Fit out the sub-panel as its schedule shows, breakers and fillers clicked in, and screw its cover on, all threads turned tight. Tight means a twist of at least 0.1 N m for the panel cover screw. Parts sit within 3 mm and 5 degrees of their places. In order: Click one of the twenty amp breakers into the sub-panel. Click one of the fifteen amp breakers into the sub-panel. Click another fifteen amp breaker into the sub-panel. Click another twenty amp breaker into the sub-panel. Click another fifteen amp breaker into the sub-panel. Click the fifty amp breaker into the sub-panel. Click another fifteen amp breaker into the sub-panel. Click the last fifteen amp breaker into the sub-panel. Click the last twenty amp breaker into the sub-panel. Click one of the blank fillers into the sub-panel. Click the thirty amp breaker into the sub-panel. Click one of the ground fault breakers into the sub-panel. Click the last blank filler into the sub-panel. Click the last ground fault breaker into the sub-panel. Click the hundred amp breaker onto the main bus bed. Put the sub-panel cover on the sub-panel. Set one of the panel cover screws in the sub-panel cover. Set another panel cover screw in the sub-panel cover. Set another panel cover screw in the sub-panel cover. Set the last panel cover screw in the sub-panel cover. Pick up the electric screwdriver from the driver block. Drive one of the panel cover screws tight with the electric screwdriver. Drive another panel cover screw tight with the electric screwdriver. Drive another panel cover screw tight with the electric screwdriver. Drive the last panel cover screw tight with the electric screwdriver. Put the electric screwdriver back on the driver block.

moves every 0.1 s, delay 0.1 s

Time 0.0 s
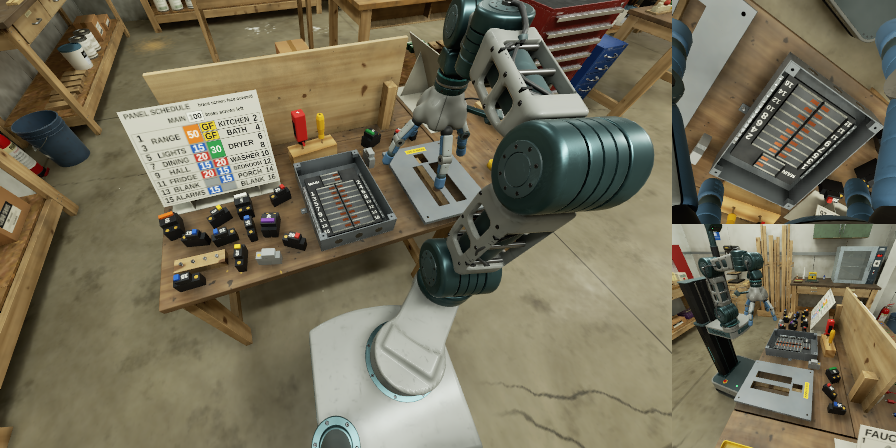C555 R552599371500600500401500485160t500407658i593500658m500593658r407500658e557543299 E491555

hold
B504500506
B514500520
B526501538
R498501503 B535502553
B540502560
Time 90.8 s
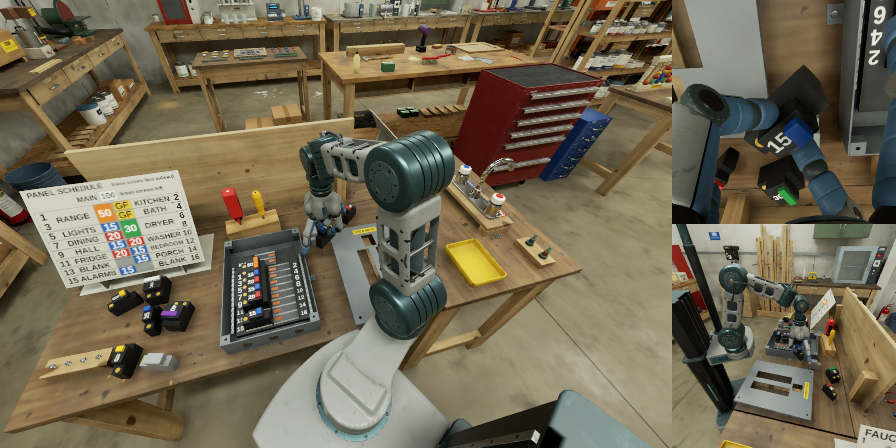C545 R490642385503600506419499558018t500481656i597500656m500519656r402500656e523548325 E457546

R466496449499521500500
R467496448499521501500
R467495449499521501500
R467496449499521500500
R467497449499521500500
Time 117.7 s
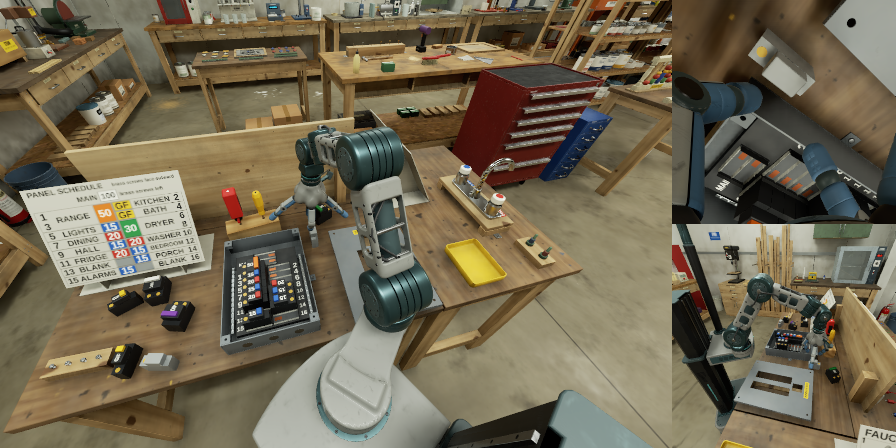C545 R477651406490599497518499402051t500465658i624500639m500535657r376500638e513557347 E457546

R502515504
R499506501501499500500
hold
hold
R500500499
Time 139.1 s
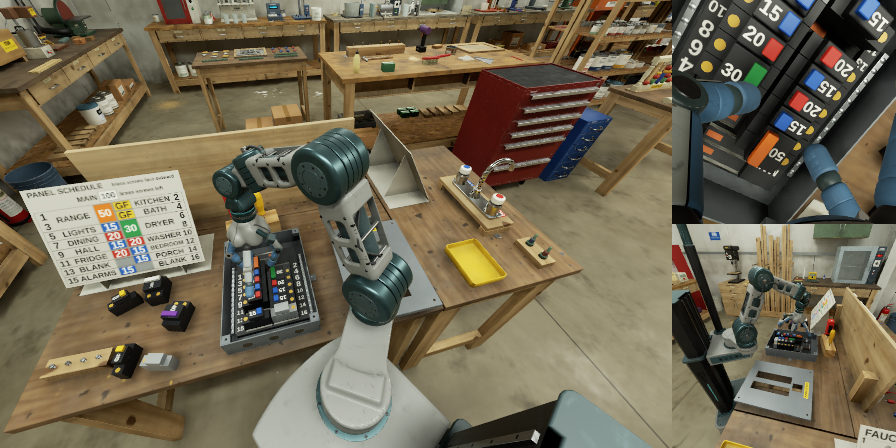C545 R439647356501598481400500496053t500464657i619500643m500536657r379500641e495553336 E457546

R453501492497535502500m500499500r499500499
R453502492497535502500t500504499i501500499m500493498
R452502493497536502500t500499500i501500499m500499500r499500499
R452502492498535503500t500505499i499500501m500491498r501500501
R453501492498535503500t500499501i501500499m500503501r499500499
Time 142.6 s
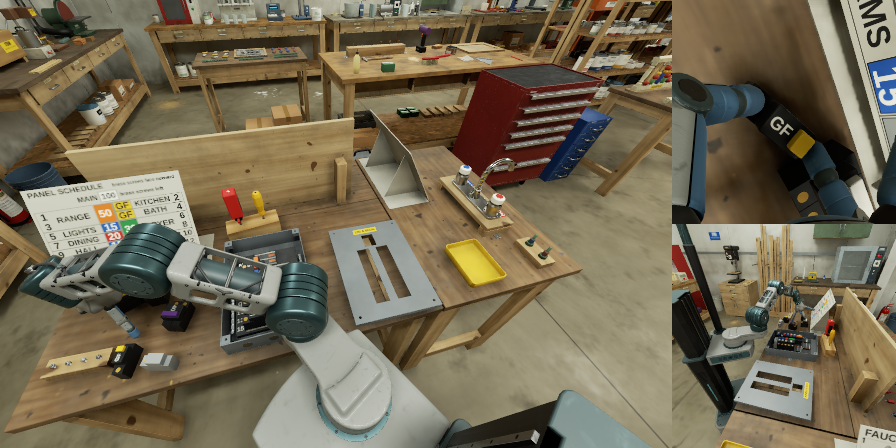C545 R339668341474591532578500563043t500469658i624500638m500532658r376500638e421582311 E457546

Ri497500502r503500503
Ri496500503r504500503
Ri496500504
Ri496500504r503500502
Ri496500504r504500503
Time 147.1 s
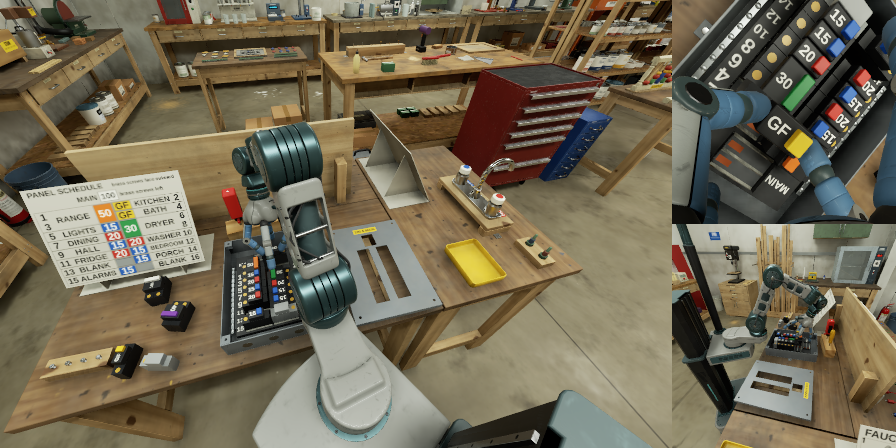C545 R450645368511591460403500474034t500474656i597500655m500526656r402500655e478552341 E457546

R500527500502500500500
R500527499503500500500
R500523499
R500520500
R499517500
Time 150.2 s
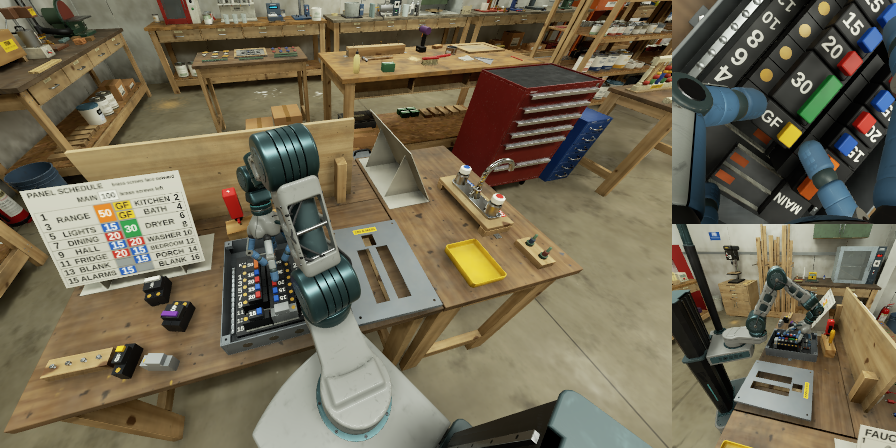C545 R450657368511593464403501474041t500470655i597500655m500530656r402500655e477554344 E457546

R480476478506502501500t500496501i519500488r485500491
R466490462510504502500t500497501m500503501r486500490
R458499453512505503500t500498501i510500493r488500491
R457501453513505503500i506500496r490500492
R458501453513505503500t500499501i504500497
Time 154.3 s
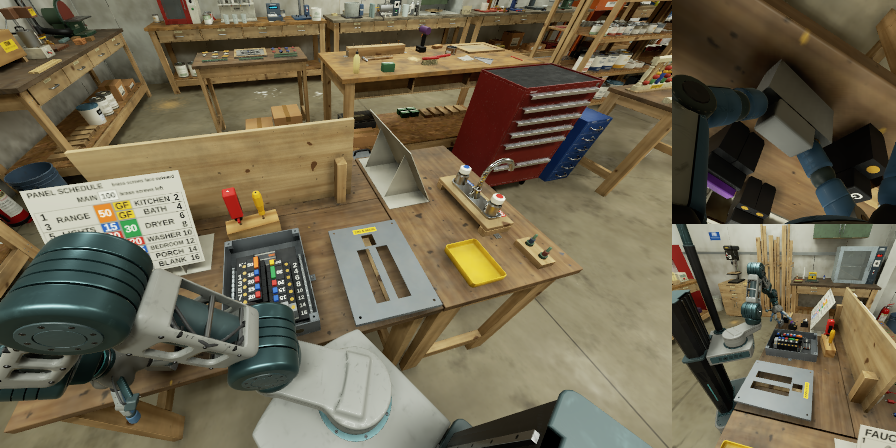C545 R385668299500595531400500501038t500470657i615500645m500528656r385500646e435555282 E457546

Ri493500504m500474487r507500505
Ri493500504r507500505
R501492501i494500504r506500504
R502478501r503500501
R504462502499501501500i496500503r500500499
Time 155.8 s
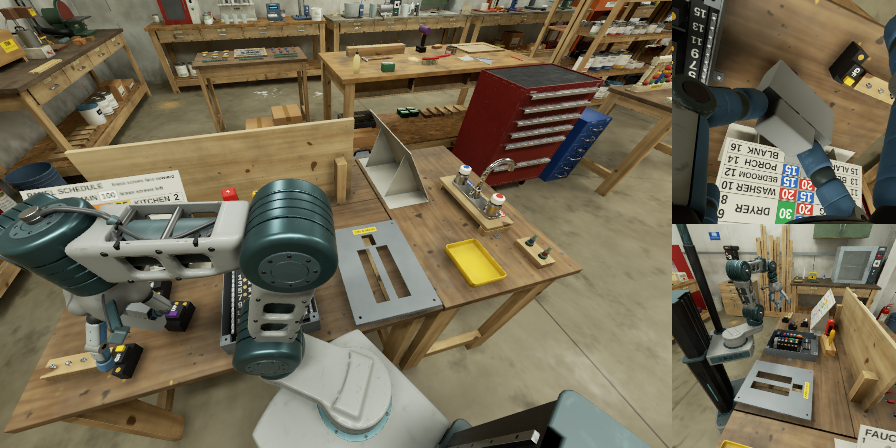C545 R405610307480597512403478514038t500470657i598500655m500528656r402500655e486548295 E457546

R529470516491509506500
R525478515491509504500
R523481516490508504500
R521491516489510501500
R516506514487511498500
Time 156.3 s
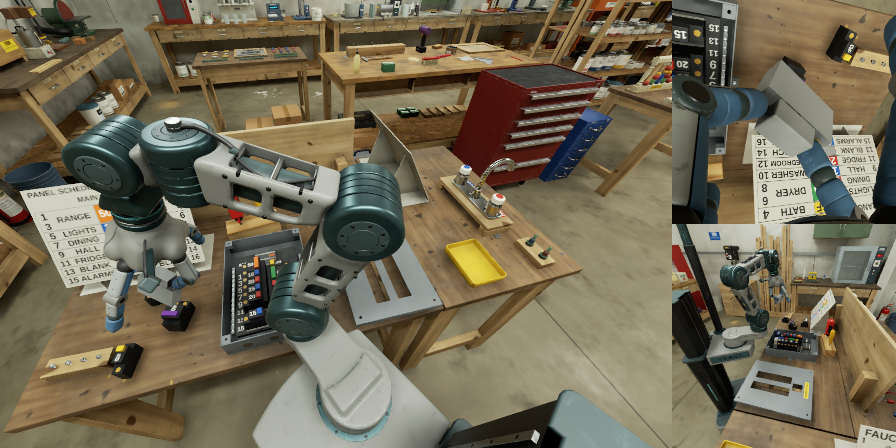C545 R419596315471596500410472533038t500470657i598500655m500528656r402500655e507552307 E457546

R510516512486512496500
R508523513485513494500
R503539516482513490500
R498554517482511486500
R499558518487503483500
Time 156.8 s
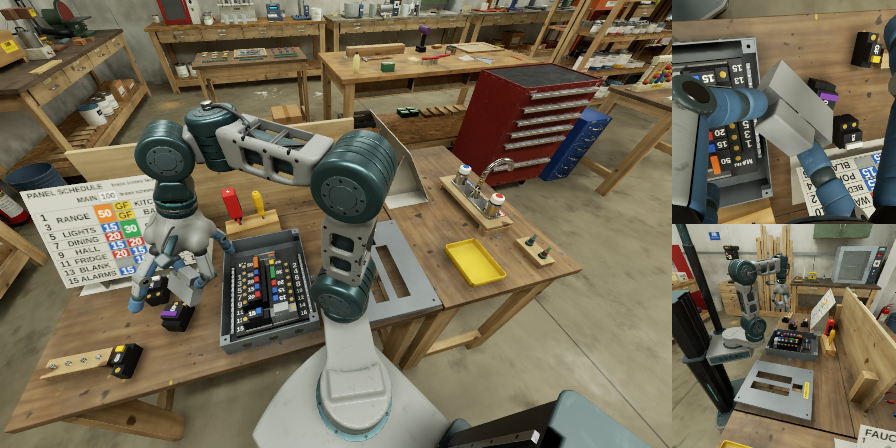C545 R424610322481596481418495557038t500470657i598500655m500528656r402500655e504546319 E457546

R505550517494493483500
R512533513505482486500
R516516508514475491500
R518503503517473495500
R518496501517474499500
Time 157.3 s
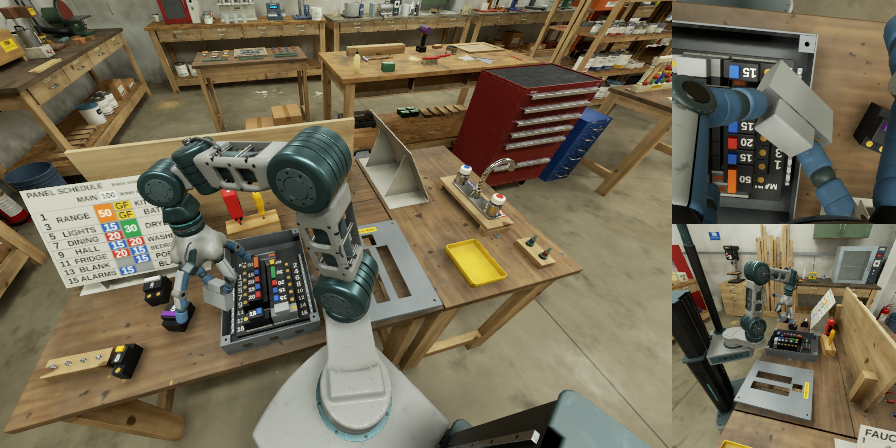C545 R429629329509598484408515536038t500470657i598500655m500528656r402500655e490548326 E457546

R517495501518475502500
R518497500518474504500
R518503501517475505500
R517510502516476506500
R514522502513480506500
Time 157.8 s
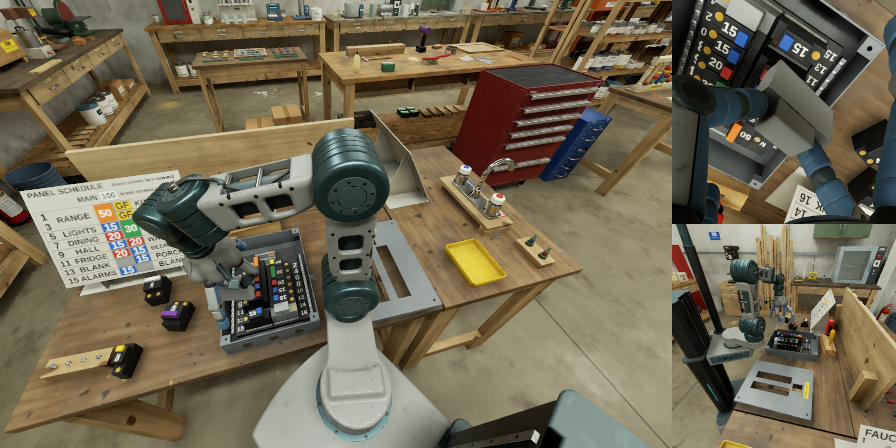C545 R438629331504598517400505495038t500470657i598500655m500528656r402500655e502546320 E457546

R511532501510484505500
R507534501506490504500
R504529500503494503500
R503517499
R501506499
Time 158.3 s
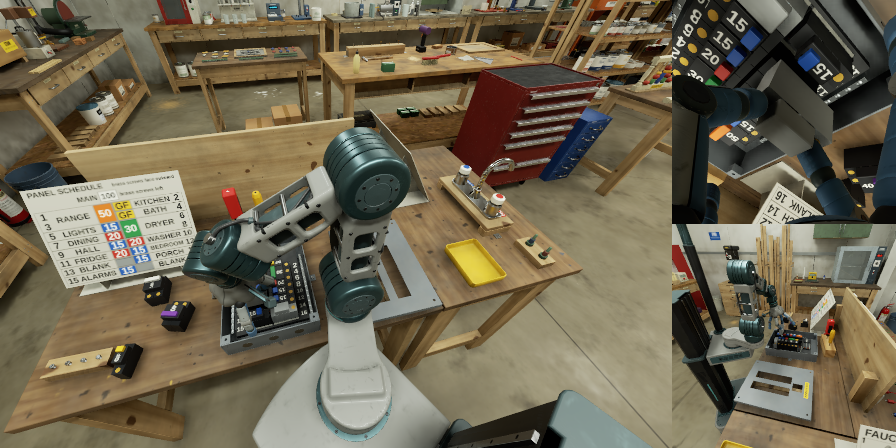C545 R442644332492595530403500474038t500470657i598500655m500528656r402500655e508546321 E457546

hold
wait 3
R500499501
R499499501
hold
hold
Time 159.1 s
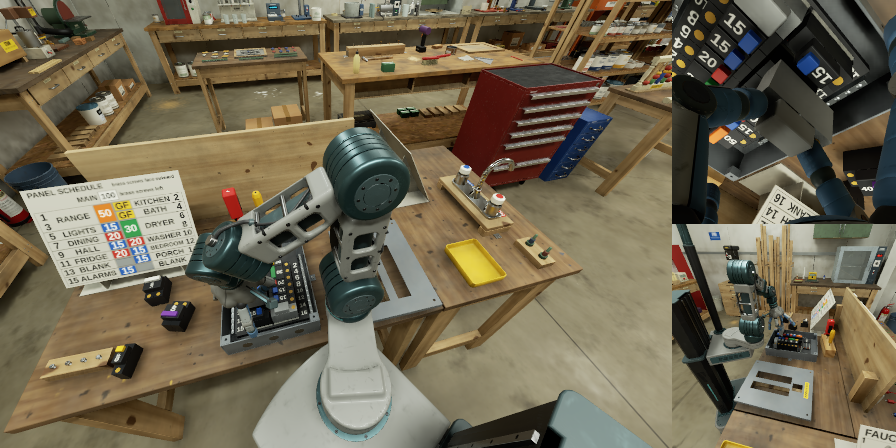C545 R442645332492595529403500474038t500470657i598500655m500528656r402500655e508546321 E457546

hold
R501510500
R502520501499500499500e491501493
R502526501
R502526500
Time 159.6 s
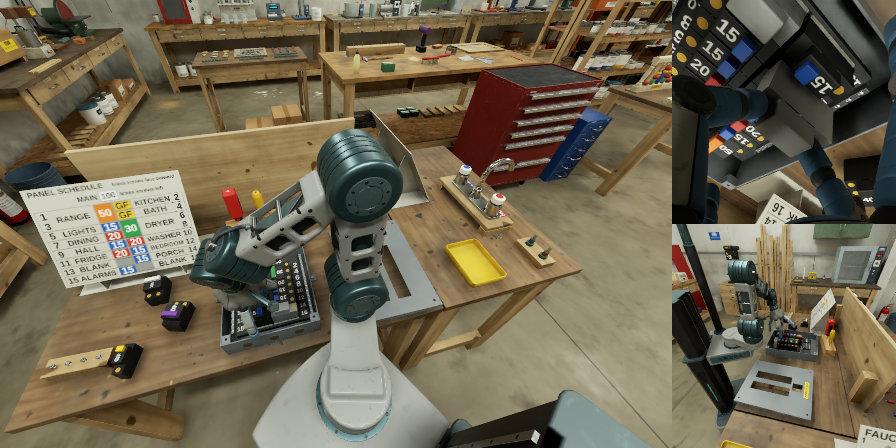C545 R442650332493595529403500474038t500470657i598500655m500528656r402500655e506546319 E457546

R499524500
R499522500e487505494
R500518500e489505494
R501514500e491503497
R500508499
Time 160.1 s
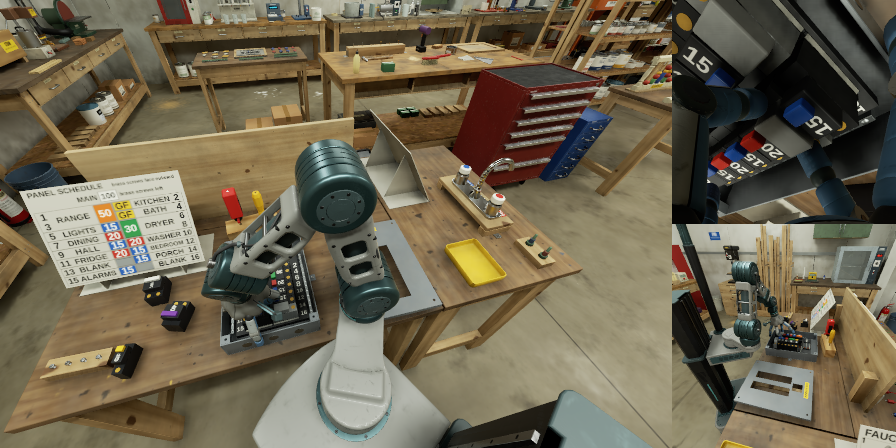C545 R442661332493596529403501474038t500470657i598500655m500528656r402500655e497548316 E457546

R501505500
R501504500
hold
hold
R501511501t500529485i501500500m500462476r499500500
R501517501t500534480m500455468
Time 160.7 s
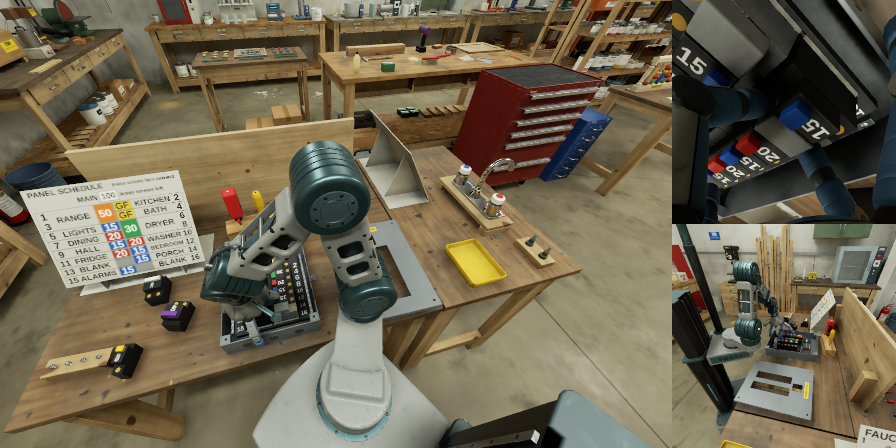C545 R442662332494596529403502474038t500470657i598500655m500528656r402500655e495549316 E457546

R502518500i499500500r500500501
R502518501t500535479
hold
hold
R503506501
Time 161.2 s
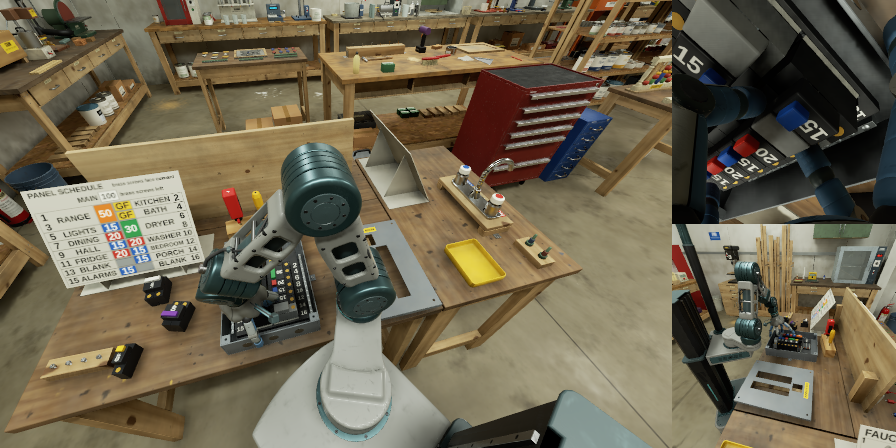C545 R441663332497595530403504475037t500469657i597500655m500525654r402500656e492549316 E457546

R504497501
R504495501
hold
hold
R501500500
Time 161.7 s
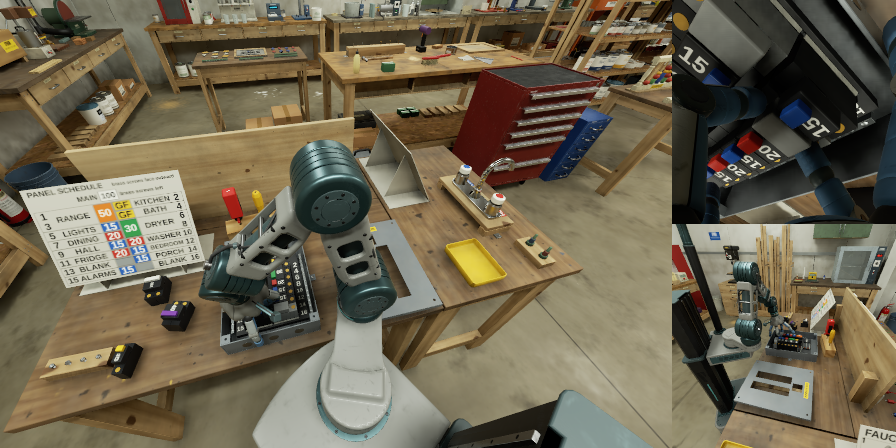C545 R442661332494596529403502474037t500469657i597500655m500525654r402500656e496548316 E457546

hold
R501507500
R501519500
R501524501
R502520501
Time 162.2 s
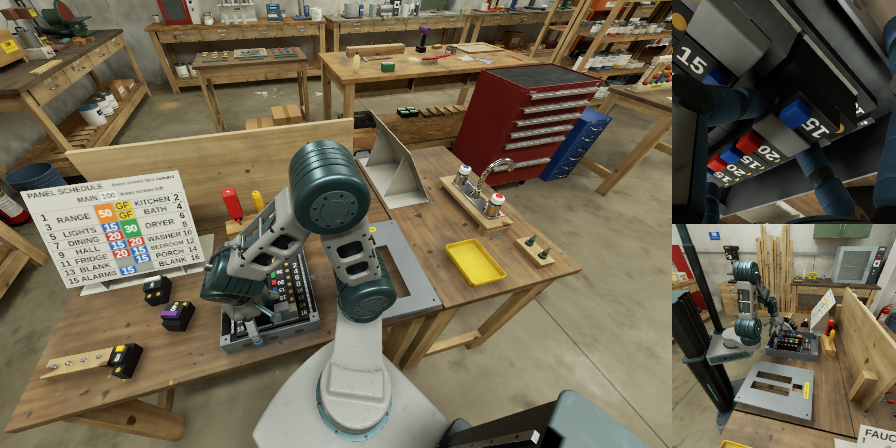C545 R442663332494595529403502474032t500473655i597500655m500524654r402500656e494549316 E457546

R500500501500500500500
Rt500531482r499500499
hold
R500501500
Rt500532482r501500500
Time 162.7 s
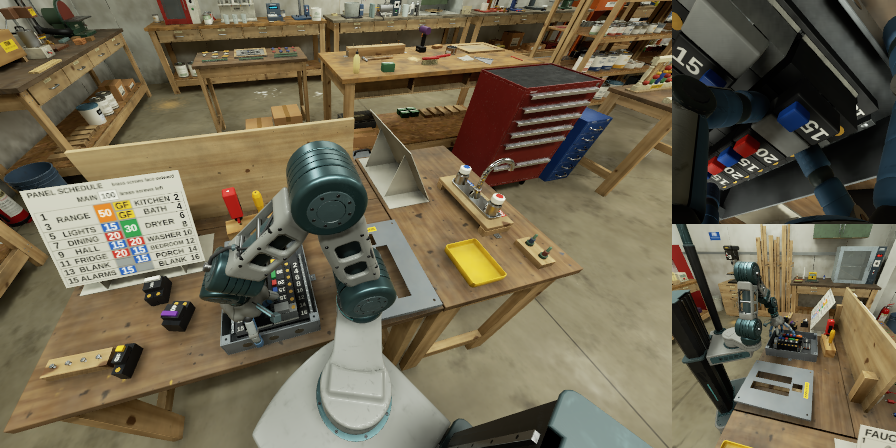C545 R442663332494595529403502474032t500473655i597500655m500524654r401500656e494549316 E457546

R500500500
R502497501500500501500
R503496501
hold
R502496501
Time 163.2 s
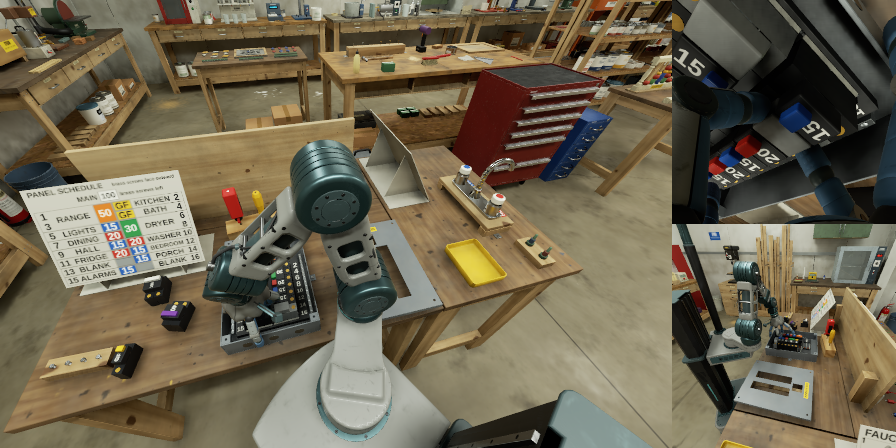C545 R442662332493595529403501474033t500474655i597500655m500526655r403500656e496548316 E457546

Rm500456468
hold
Rt500525487m500463476
R501498500t500510496m500484493
R500500500t500499500m500501500
R499501500t500497500m500503500
R500500500t500497500m500503500
R500489500
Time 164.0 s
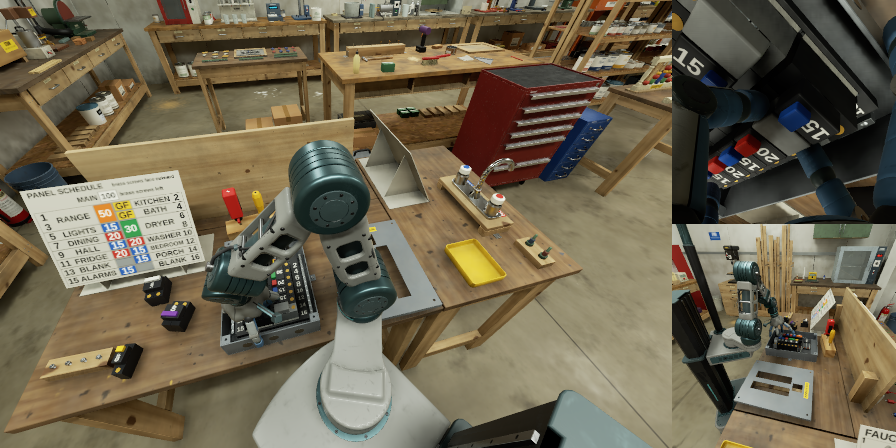C545 R442663332493595529403501474037t500471656i597500655m500528655r403500656e495548316 E457546

R501476500t500498500i503500498m500502500r497500498
R498465499500501501500
R493462498499504500500t500497501i512500494m500503501r486500492
R476474492495514499500t500496501i518500490m500504501r483500490
R458490486491526499500i516500491m500504502
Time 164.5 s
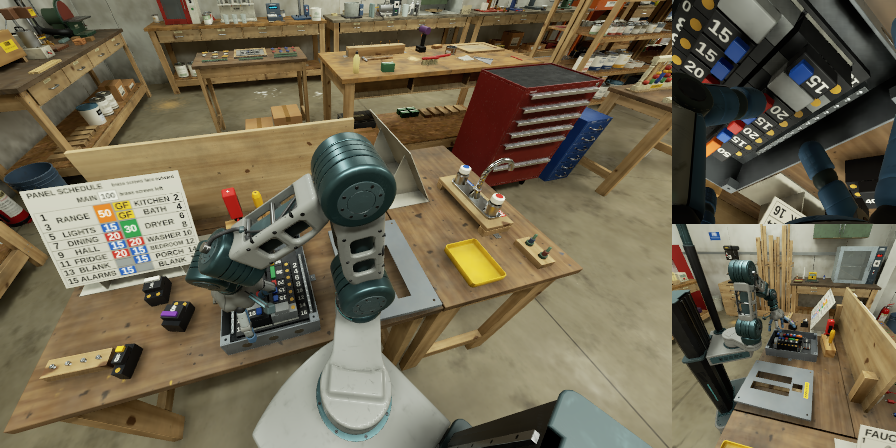C545 R440648331494596528402500479044t500468656i605500652m500531656r394500651e503547318 E457546

R447500482489532499500t500498501i512500491m500503501r487500491
R446502481488533501500i509500493m500502501
R447501481488533503500t500499500i506500494r493500494
R447502482489534504500t500499500
R447502482489534506500m500501500
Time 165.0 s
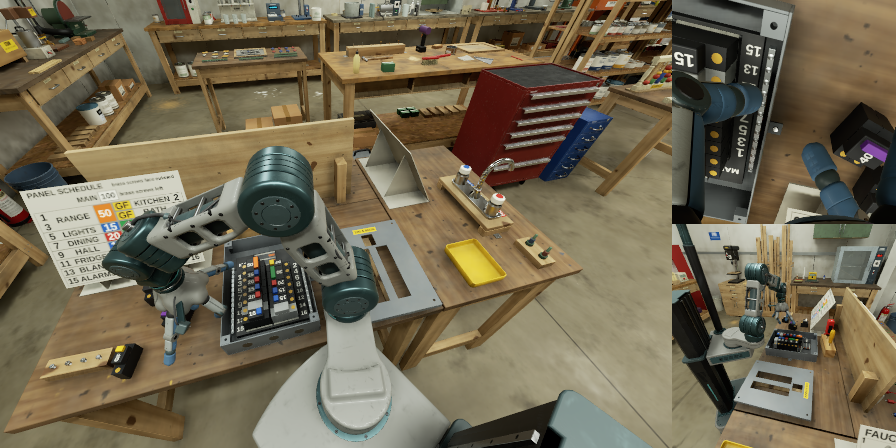C545 R414647321504600508407501536050t500465657i622500640m500535657r378500640e479551318 E457546

R448502481489533508500i501500499
R449502481490533509500i501500499r499500499
R448502480491533510500e475514501
R448502479493533511500
R449502480494533512500
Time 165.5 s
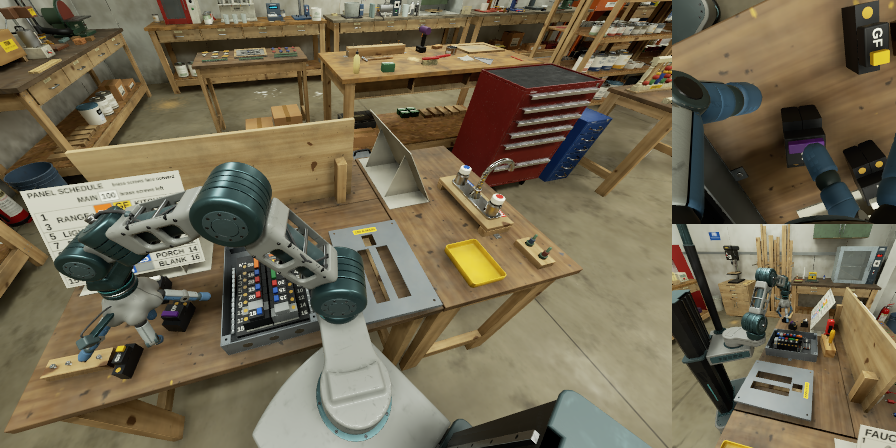C545 R386649311490599493444501583052t500464657i624500638m500535657r376500638e461559319 E457546

R450505480495532512500
R454509481496529511500
R468516487498521509500
R483522493500511506500
R494517497500504503500
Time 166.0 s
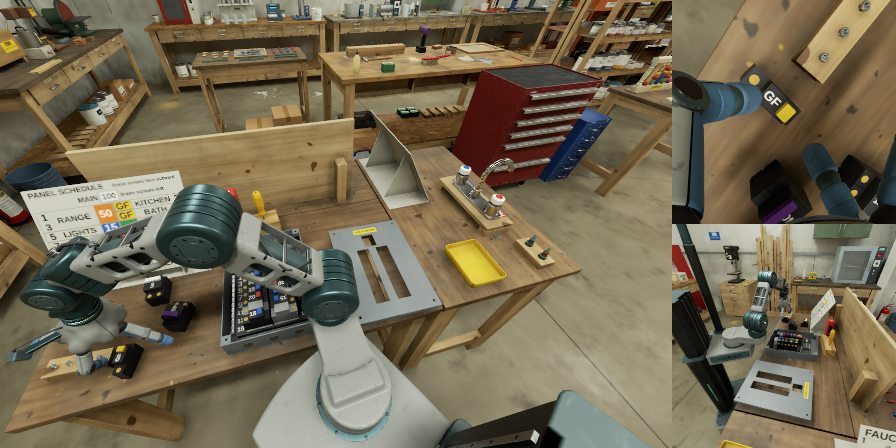C545 R364654303471596496489501599052t500464657i624500638m500535657r376500638e450564313 E457546

hold
hold
hold
hold
R500513501500501500500
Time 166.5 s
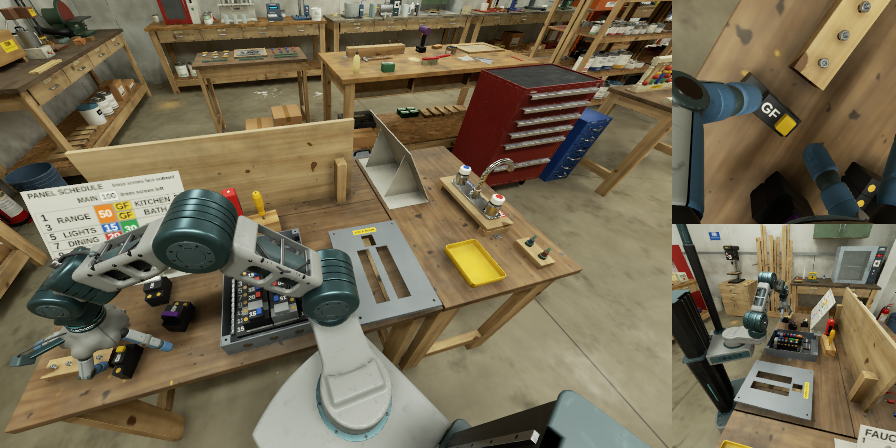C545 R363657302470595496491501600052t500464657i624500638m500535657r376500638e448565312 E457546

R500524501
R500528500500501500500
R500523500
R500513500
R500504500
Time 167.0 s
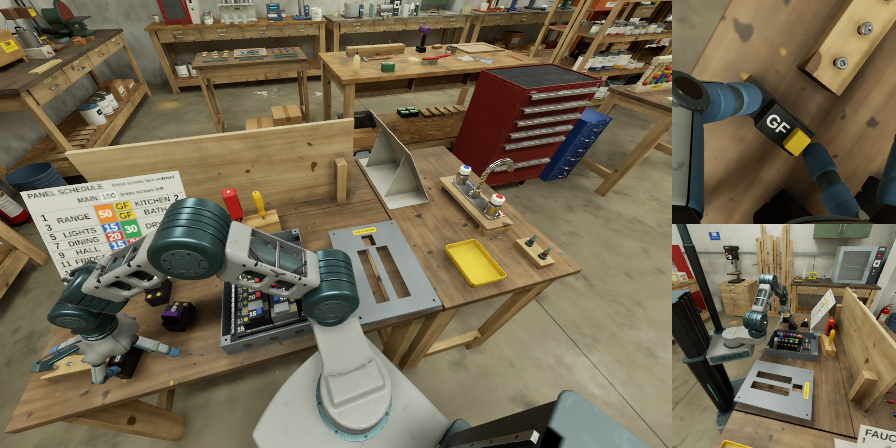C545 R363668302470595497492501600052t500464657i624500638m500535657r376500638e445569312 E457546

hold
R500501500
hold
Rt500511500m500488500
hold
Rt500506500m500495500
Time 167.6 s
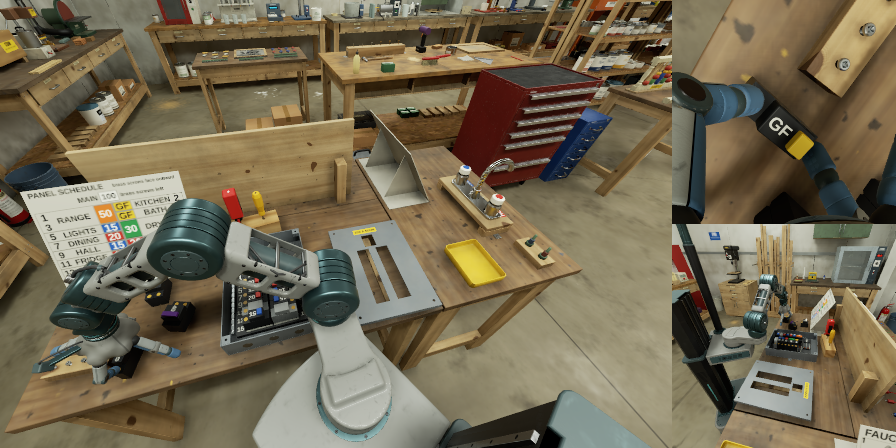C545 R363668302470595496492501600048t500466657i624500638m500533657r376500638e444569312 E457546

Rt500503497i499500501m500490495r501500501
Rt500510494i495500504m500479489r505500504
Rt500515491i493500506m500471484r507500506
Ri493500506r507500506
Ri493500505r507500505
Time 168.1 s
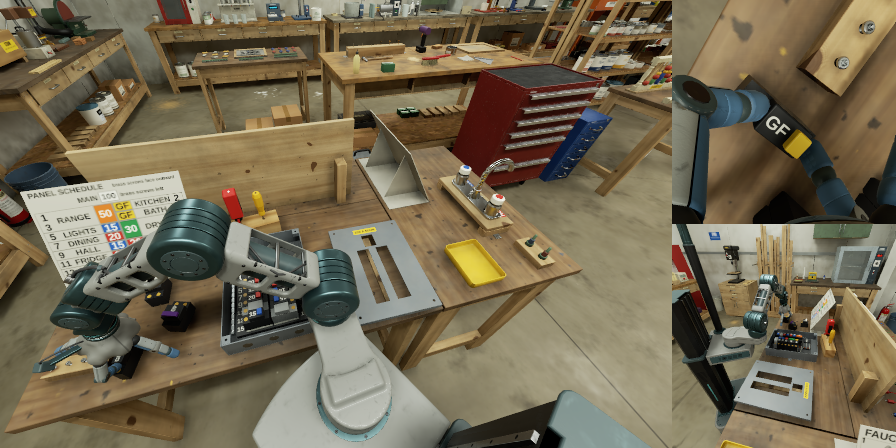C545 R363668302470595497492501600038t500472655i619500643m500530657r381500643e444569312 E457546

Rt500514494i493500505r507500505
Ri493500505r507500505
Ri493500505r507500505
Ri493500505r507500505
R501492501i494500504r507500504
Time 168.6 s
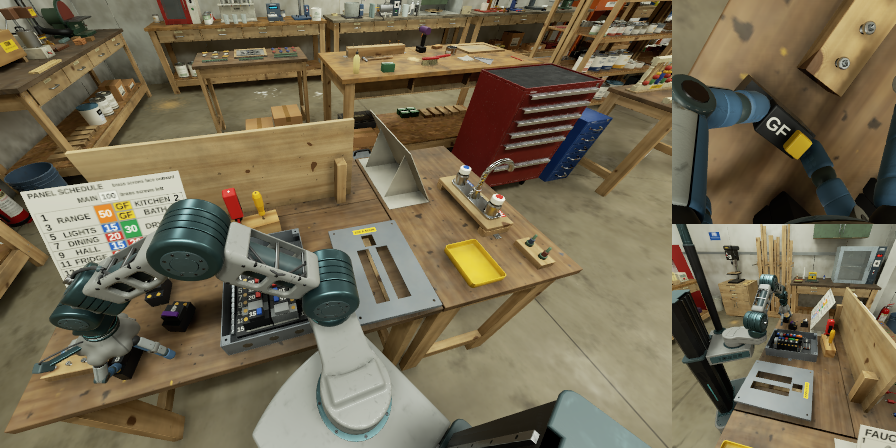C545 R363668302470595497492501600038t500473655i609500650m500530657r391500650e444569312 E457546

R502478502500498500500i497500502r503500502
R508463506501495498500
R517453512503490496500i501500499r502500501
R528455520504483493500r501500500e525482512
R538464528506476491500e527485514
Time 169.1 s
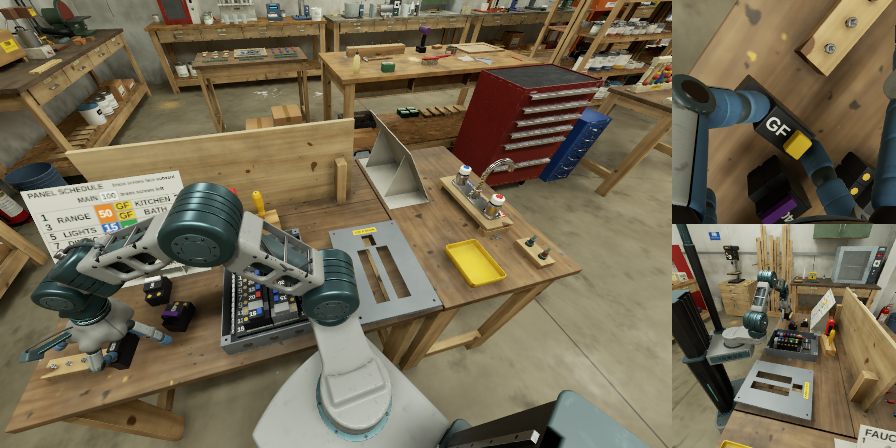C545 R367655304472596497484499599038t500473655i605500653m500530657r396500653e451563314 E457546

R545476533508472490500i497500501r501500501e529487513
R549485534510470490500i496500502r504500502e531489510
R551490535510469491500i495500502r503500501e531489508
R551492536510468492500i495500502r499500499
R550492537509468493500i495500502r501500500
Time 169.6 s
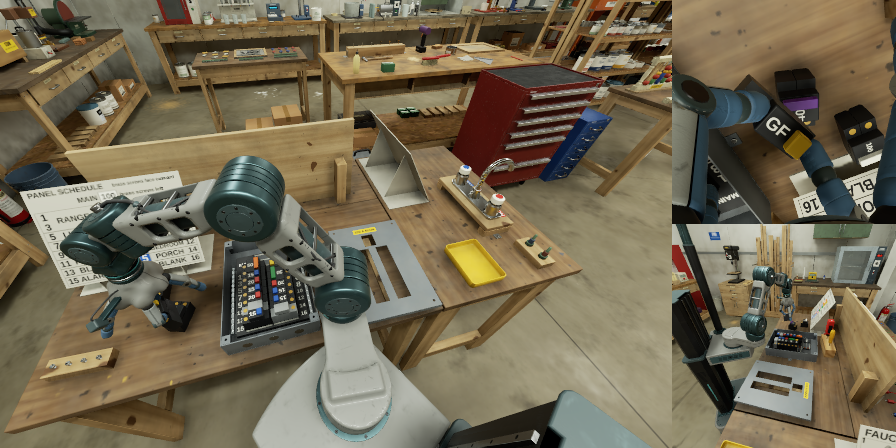C545 R393642323489599503434491575038t500473655i601500654m500530657r400500655e466556319 E457546

R550491538507469493500r503500501
R549491539504469493500
R548492541501470491500
R546492542498471490500
R545493544494472490500
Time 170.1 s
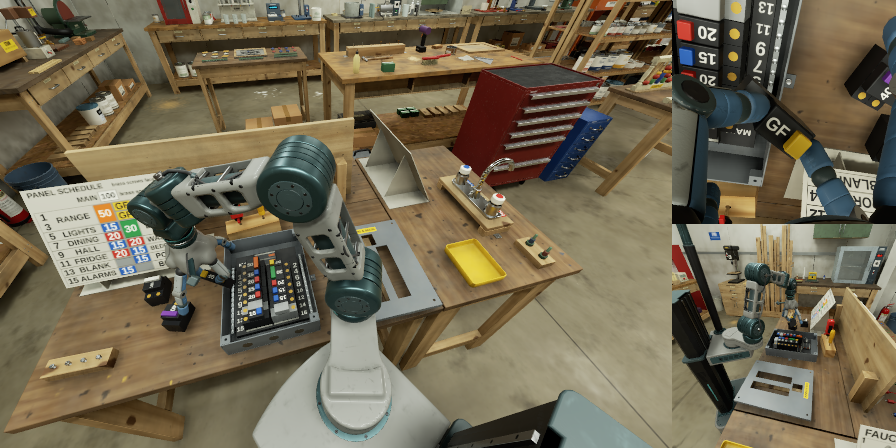C545 R416638341497600507405495532038t500473655i597500656m500530657r402500656e485550324 E457546

R544495546490474492500
R544498547486477495500
R541503546483481498500
R539509545481484500500
R532515537483488501500
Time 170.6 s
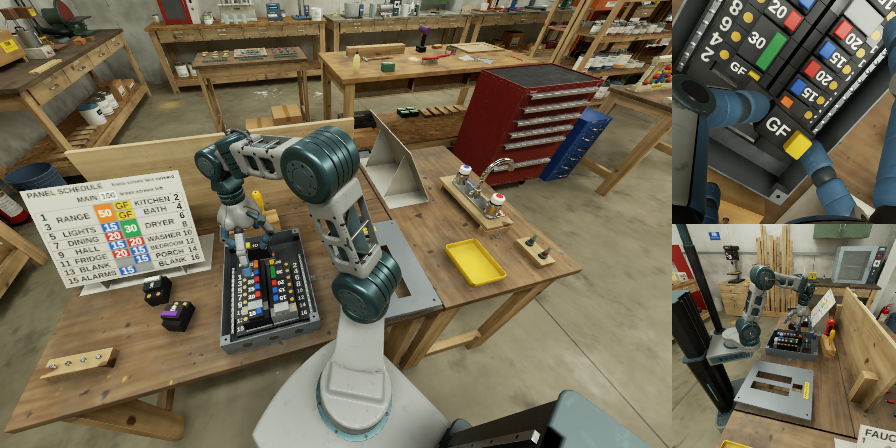C545 R441637366508598484401506484038t500473655i597500656m500530657r402500656e492552335 E457546

R520521523489493501500
R509519509495497500500
Re500507508
R500502500
hold
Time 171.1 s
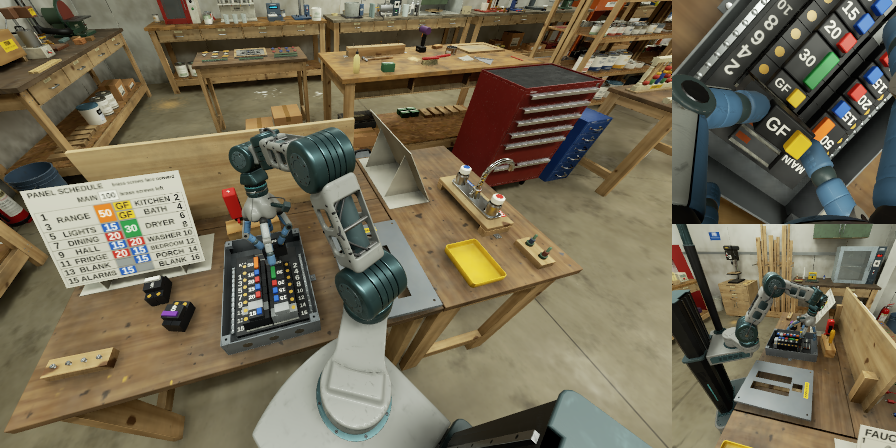C545 R449645374509595471404502474038t500473655i597500656m500530657r402500656e492558349 E457546

hold
hold
hold
R500510500500500501500
R500521500
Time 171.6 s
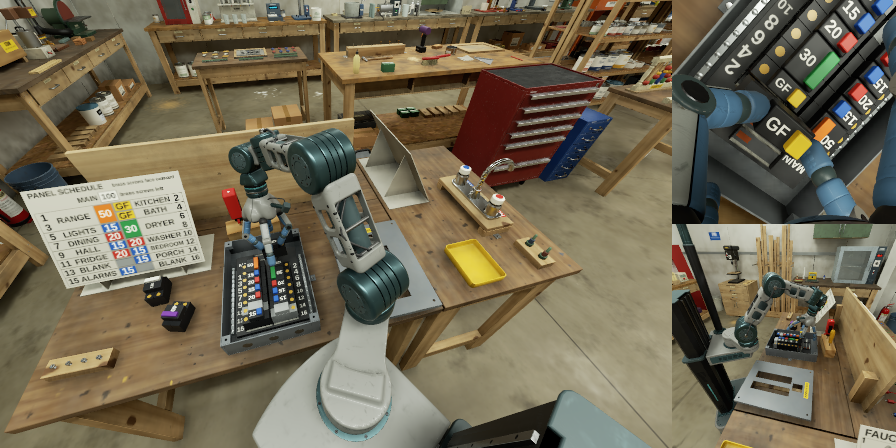C545 R448645374509595472403502474038t500473655i597500656m500530657r402500656e492559349 E457546

R501527500500501502500
R500527499500501502500
R500524499
R499520500500500501500
R500517500
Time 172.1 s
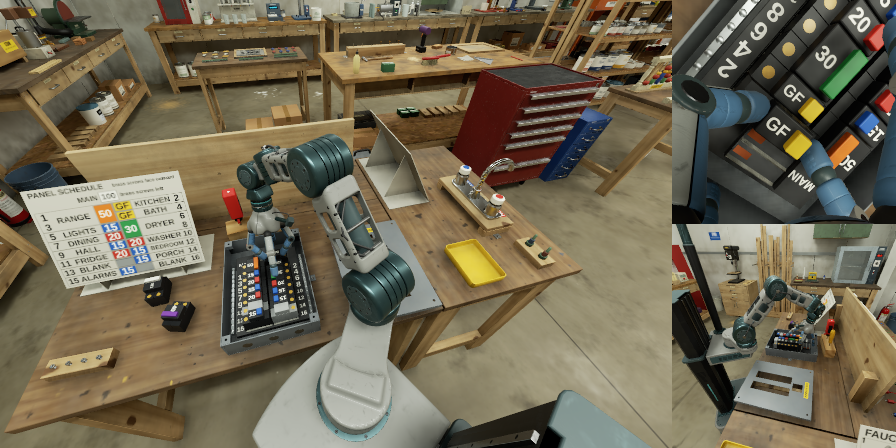C545 R448659374507595471403499475038t500473655i597500656m500530657r402500656e491562351 E457546

R501514500
R500508500
hold
hold
R499511500t500518491i501500500m500467481
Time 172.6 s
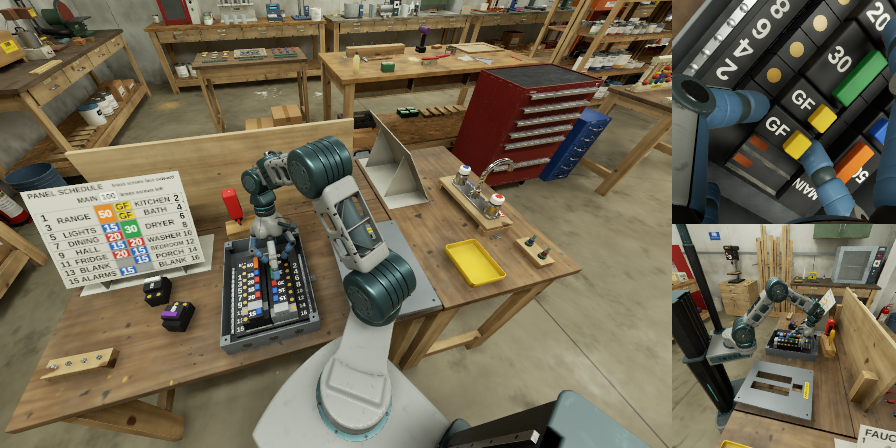C545 R449663374505595471403497475038t500472655i597500656m500529657r402500656e490564352 E457546

R499517500t500527484m500455468r499500500
R499518499t500528484m500454466
R498517499m500453466
Ri499500500m500452465r501500500
hold
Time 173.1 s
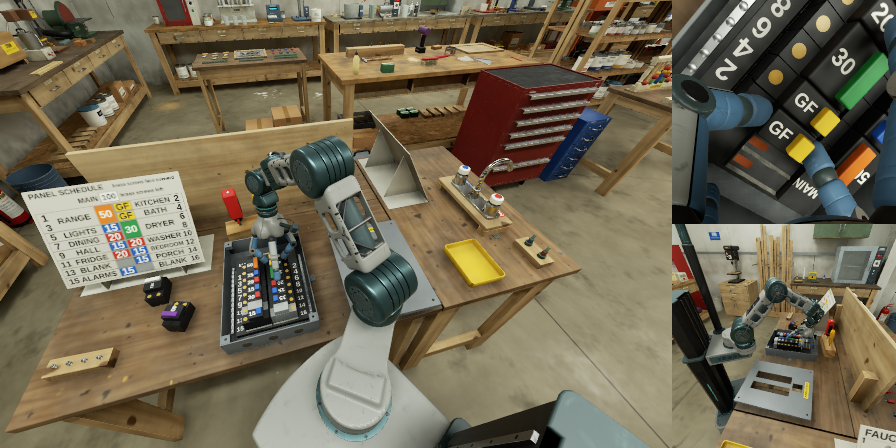C545 R448664375502596470403494475037t500475652i598500656m500531657r401500655e491564353 E457546

hold
R497506499
R497498499
R497496499
hold
R497497500
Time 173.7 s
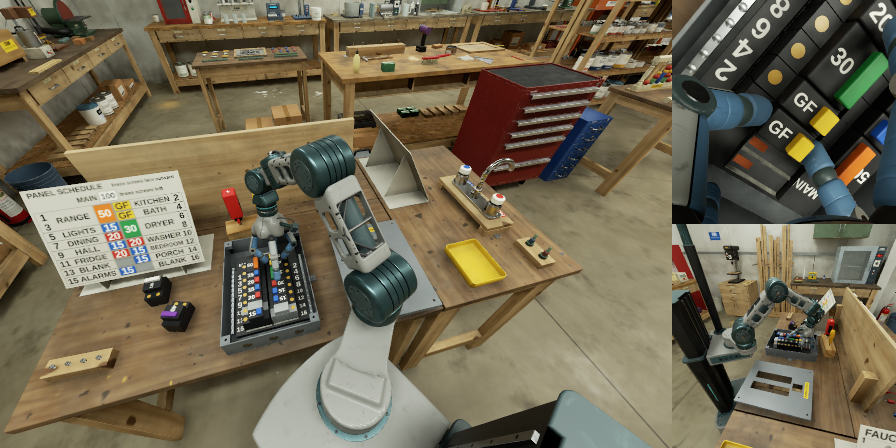C545 R449663374502595470403495475037t500475653i597500656m500531658r403500656e492563352 E457546

hold
hold
R498512499
R498522500
R498524499
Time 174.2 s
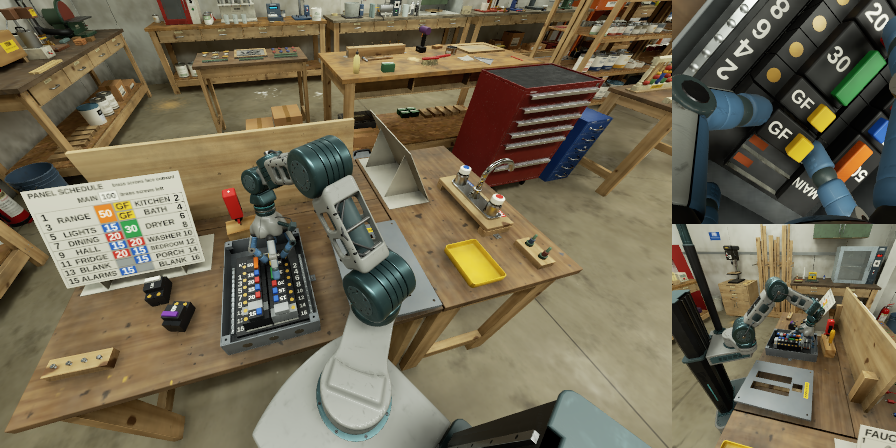C545 R448662374504596471403497475037t500475653i597500656m500531657r403500656e490564352 E457546

hold
R497501502500500499500
hold
hold
hold
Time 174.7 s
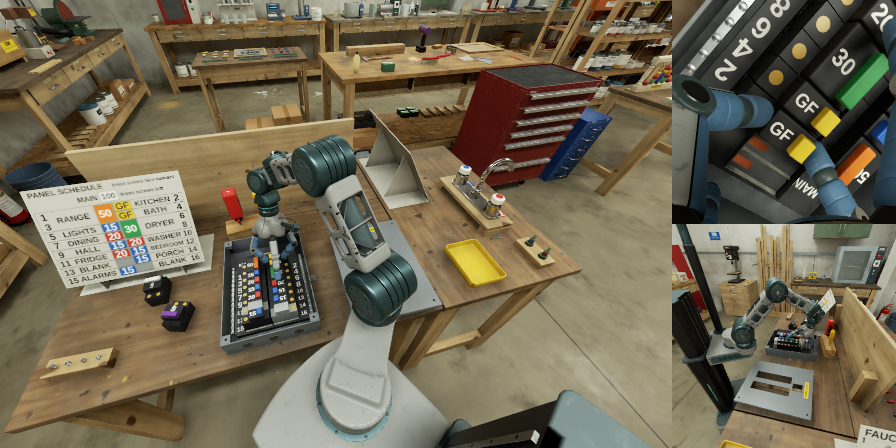C545 R449663374501595470403493475036t500476652i597500656m500532658r403500656e492564352 E457546

hold
R497501502
R498501501
R499500501
hold
R498498500501499498500
R497496500501499495500
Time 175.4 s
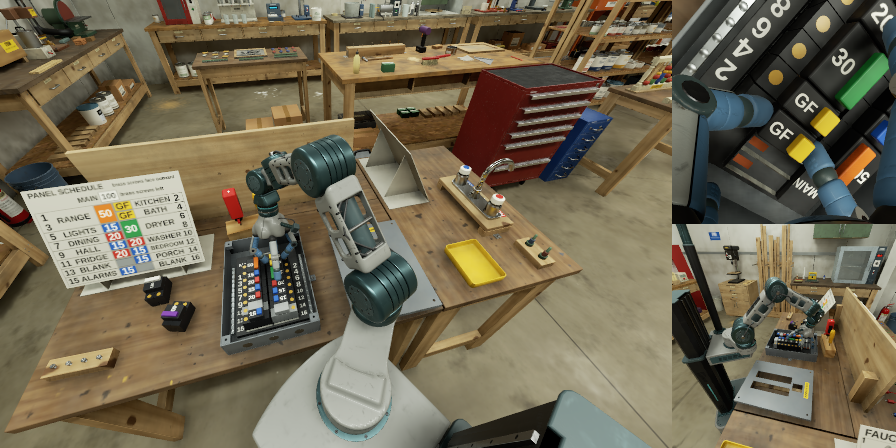C545 R449663374501595470403494475036t500476652i597500656m500532658r403500656e492563352 E457546

R496495500501499495500
hold
hold
R498499499
hold
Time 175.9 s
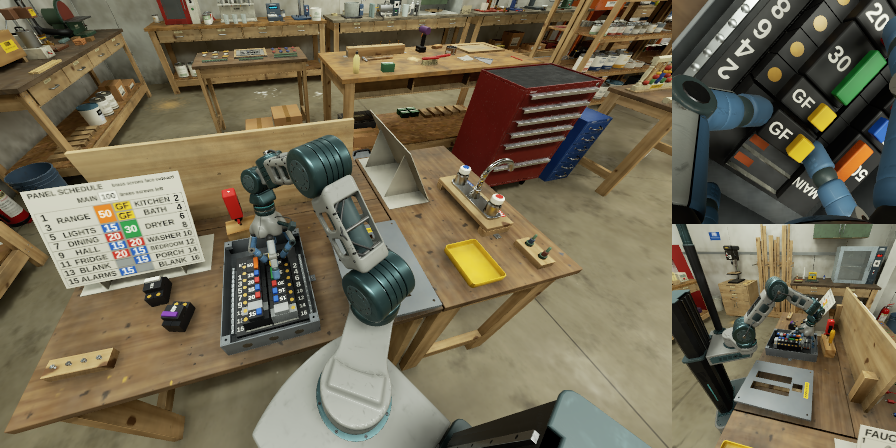C545 R449662374505595471403498474037t500476653i597500656m500532658r403500656e490563352 E457546

R498498499t500523488m500453468
R499493500t500519490m500458473
R499487500t500517492m500461476
R500484500t500515494m500463479
R500486500t500514494m500465480
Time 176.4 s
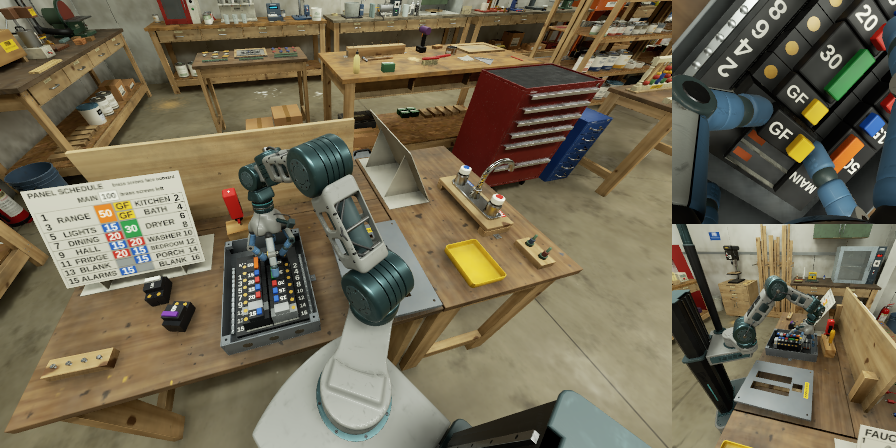C545 R449658374506596471403498474037t500476653i597500656m500532658r403500656e491562351 E457546

R500492500t500513495m500467482
Rm500468483
Rt500513495
Rt500512495m500469484
Rm500470484
R501505500501500501500
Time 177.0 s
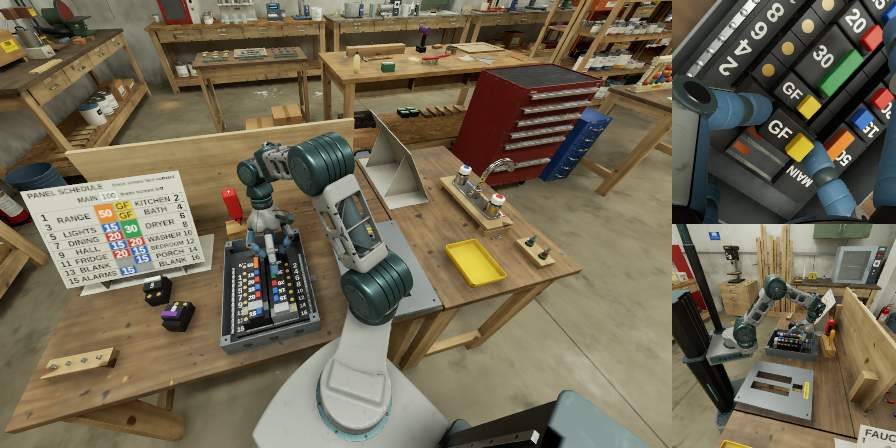C545 R449656374506596471403498474037t500475654i597500656m500531658r403500656e491561350 E457546

R502513500502501502500m500471485
R503518499502501502500
R501518499
R500512500
R500506500
